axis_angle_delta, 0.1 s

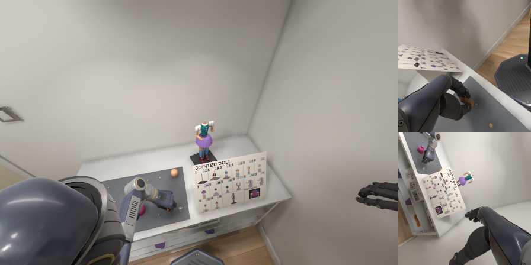R 359 -364 493, 30 -17 -94, 51 86 0, 96, tips 15 -12 123, 21 106 124, 4 106 125, -13 107 122, -28 104 102. L 279 273 73, 0 1 -100, -32 95 0, 8, tips 15 -35 124, 24 -58 125, 6 -59 125, -10 -42 57, -22 -41 52. Base. Camera 109 29 849, 69 27 -68, 36 -93 0

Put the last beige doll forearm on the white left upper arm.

right position: 0.0 0.0 0.0
left position: 0.3 -0.2 3.5; rotation: 0.56 -0.77 0.30 3.4; gripper: 0.0; thumb: 0.1 -0.8 -0.2; index: -0.1 0.4 -0.1; middle: 0.0 0.4 -0.2; ring: -0.1 0.0 0.0; little: 0.0 0.0 0.0
base: 0.0 0.0 0.0
